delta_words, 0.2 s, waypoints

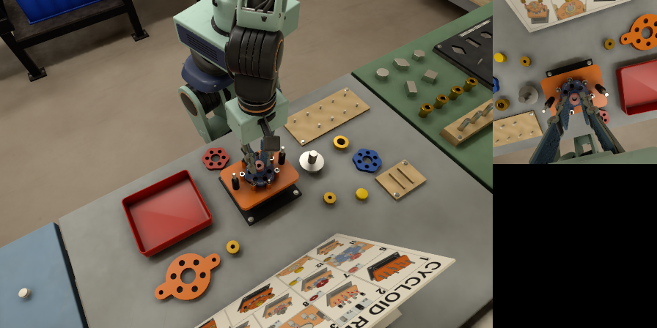R 3 566 363, 0 100 -1, -86 0 -51, 23. Base. Camera 682, -3 85 53, 100 4 0

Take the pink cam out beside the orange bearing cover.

R left 2 up 25 near 4 tipaway 0 close 23 B500500500
